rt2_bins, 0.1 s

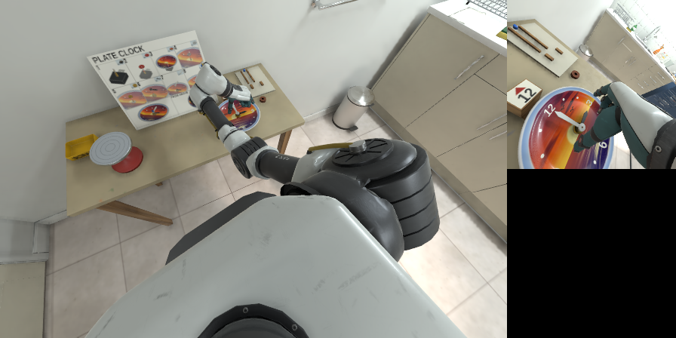R 544 -322 931, 1 -4 -100, -13 -99 4, 72, tips 15 -12 123, 15 106 124, 6 43 74, -10 40 66, -21 39 60. Base. Head -35 65. Camera 45 -37 1505, 34 -24 -91, -57 -82 0

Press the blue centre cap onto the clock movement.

0 129 118 130 123 127 147 63 128 128 128 128 128 128 128 128 128 128 128 128 128 128 128 128 128 128 128 128
